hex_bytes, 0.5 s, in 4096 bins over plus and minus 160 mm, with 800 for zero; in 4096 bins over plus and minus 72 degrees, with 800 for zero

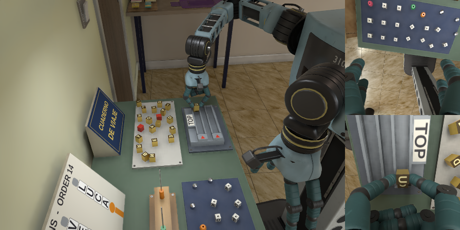R 75 564 801, 0 100 0, -100 0 -7, 15, tips 19 -15 131, 19 16 131, -19 -19 81, -19 12 105. L 191 413 285, 0 100 0, -21 0 98, 112, tips 19 66 131, 19 -66 131, -19 -66 131, -19 66 131. Base. Camera 1504, -2 62 79, 100 3 0

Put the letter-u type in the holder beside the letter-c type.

7EE7FC8C7800800800FFD800800800800800800800800800800800800800800800800800800000800800800800800800800800800800800800800800800
